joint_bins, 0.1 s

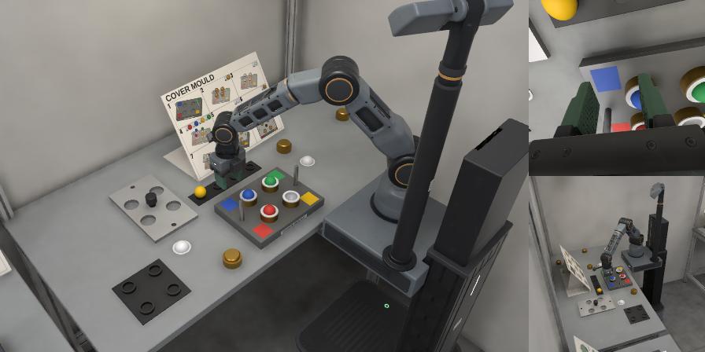R joints -38 35 91 0 53 39, 458 311 983, 1 0 -100, -2 -100 0, 47. Torso joints 544. Base. Camera -421 1027 1967, 54 -53 -65, -70 -72 1

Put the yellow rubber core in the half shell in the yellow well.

129 144 102 128 137 127 127 128 128 128 128
